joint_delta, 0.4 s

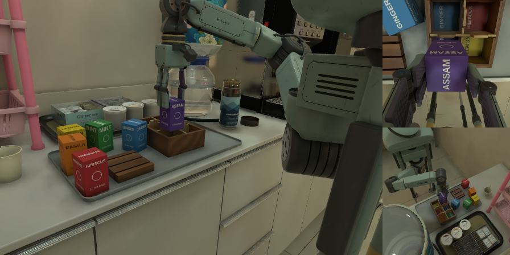R joints 48 114 -63 109 -58 105 -114, 604 95 161, 0 0 -100, 9 -100 0, 51. Torso joints 619. Base. Camera 7 464 320, 76 -56 -33, -58 -81 5

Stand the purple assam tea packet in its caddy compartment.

R507460458557456458516499 B500500500
